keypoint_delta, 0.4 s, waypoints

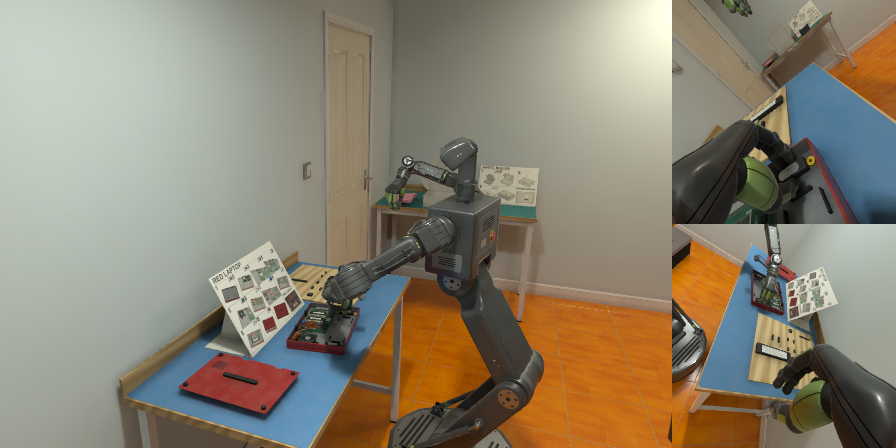R 286 561 2151, 0 100 0, -68 0 -73, 14, tips 15 32 124, 24 62 126, 7 62 125, -10 40 66, -21 39 60. L 38 847 1654, 7 95 31, -25 31 -92, 18, tips 15 -30 124, 24 -64 125, 6 -63 126, -10 -42 56, -22 -42 51. Base. Camera 877, 0 29 96, 100 0 0

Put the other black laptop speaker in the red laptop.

R500500500503500503497500497t500501500i500499500m500500501r500500499l500500499 L500495498499501496501498504t500504501i500500500m499500500r500500500l500500500 B500500500
